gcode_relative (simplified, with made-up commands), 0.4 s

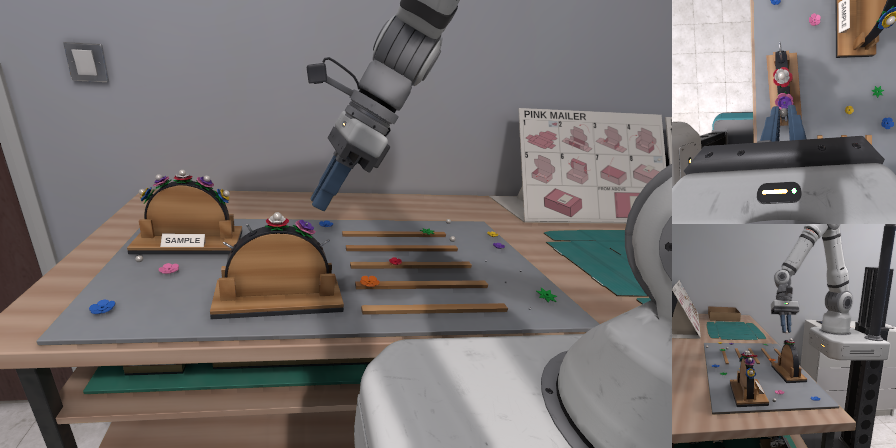R 398 237 181, -2 45 -89, 100 6 0, 11. Base. Camera -102 277 367, 91 -12 -41, -10 -99 5

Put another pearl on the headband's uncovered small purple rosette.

G91 G1 X0.2 Y5.4 Z-10.2 A0.0 B0.0 C0.0 S9.8
